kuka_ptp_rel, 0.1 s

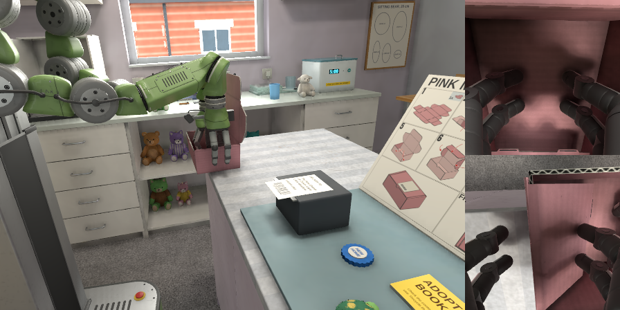R joints -20 -6 69 42 52 -131 -27, 502 -22 902, -1 8 -100, -9 99 8, 71, tips 19 -43 146, 18 44 147, -18 45 146, -18 -43 147. L joints -13 -12 62 55 48 -132 -113, 490 102 868, 0 0 -100, 100 10 0, 39, tips 19 28 147, 18 -28 146, -18 -28 146, -18 28 147. Torso joints 735. Base. Camera 441 -850 1208, 12 93 -35, 99 -14 -5

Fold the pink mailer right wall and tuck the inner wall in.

R: PTP_REL {A1 -0.38, A2 0.27, A3 -0.70, A4 -0.01, A5 -1.15, A6 0.55, A7 -0.12}
R: GRIP(70.4)
L: GRIP(39.7)
